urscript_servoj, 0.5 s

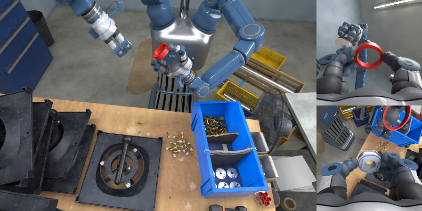R joints 15 41 25 44 -4 101 -24, 556 -208 447, -7 53 -85, 88 43 19, 43, tips 0 -33 116, 16 31 117, -16 33 117. L joints 23 80 52 76 69 76 40, 560 -61 421, -2 -68 73, 0 73 68, 51, tips 0 38 116, 15 -35 117, -15 -36 117. Torso joints 229. Camera 1078 -18 879, -55 -7 -83, -12 99 0
servoj([0.2571, 0.7177, 0.4301, 0.7643, -0.0689, 1.7573, -0.4173]) # right
rq_move(160) # right
set_thumb([0.000, -0.033, 0.116]) # right
set_index([0.016, 0.031, 0.117]) # right
set_middle([-0.016, 0.033, 0.117]) # right
servoj([0.4056, 1.4018, 0.8990, 1.3219, 1.1967, 1.3311, 0.6953]) # left
rq_move(143) # left
set_thumb([0.000, 0.038, 0.116]) # left
set_index([0.015, -0.035, 0.117]) # left
set_middle([-0.015, -0.036, 0.117]) # left
set_torso([0.229])

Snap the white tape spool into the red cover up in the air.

servoj([0.1863, 0.6276, 0.4245, 0.8853, 0.1136, 1.5828, 0.0830]) # right
rq_move(192) # right
set_thumb([0.000, -0.021, 0.111]) # right
set_index([0.013, 0.022, 0.114]) # right
set_middle([-0.013, 0.023, 0.114]) # right
rq_move(175) # left
set_thumb([0.000, 0.028, 0.113]) # left
set_index([0.013, -0.027, 0.115]) # left
set_middle([-0.014, -0.028, 0.115]) # left
